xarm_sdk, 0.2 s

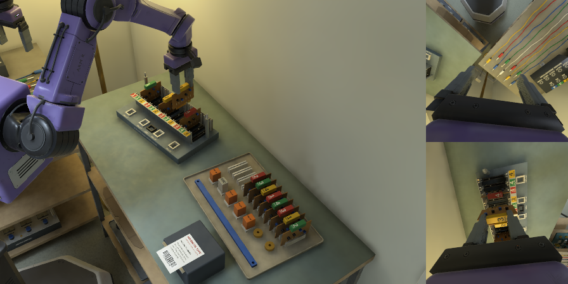R 547 -323 192, 0 0 -100, -93 37 0, 43. L 443 217 266, 0 0 -100, 0 100 0, 94. Base. Camera -435 -858 1018, 66 29 -69, 40 -91 0
right.set_servo_cartesian([547.0, -323.2, 192.0, -179.9, 0.0, -111.7])
right.set_gripper_position(386)
left.set_servo_cartesian([443.2, 216.9, 266.1, -180.0, 0.0, -179.9])
left.set_gripper_position(850)
base.move(0.0, 0.0, 0.0)

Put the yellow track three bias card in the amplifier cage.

right.set_servo_cartesian([547.0, -324.0, 186.8, -179.9, 0.0, -111.7])
right.set_gripper_position(268)
left.set_servo_cartesian([443.5, 216.9, 266.0, -180.0, 0.0, -179.9])
base.move(0.2, 0.0, 0.0)
